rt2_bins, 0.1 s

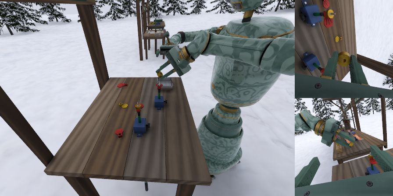R 475 96 331, 12 99 0, 99 -12 -4, 110. L 515 270 295, 73 -21 -65, 56 -37 74, 25. Base. Camera 521 830 546, 9 -82 -56, -100 -8 -4

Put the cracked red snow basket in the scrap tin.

0 131 128 108 109 128 133 0 128 128 128 128 128 128 255 128 128 128
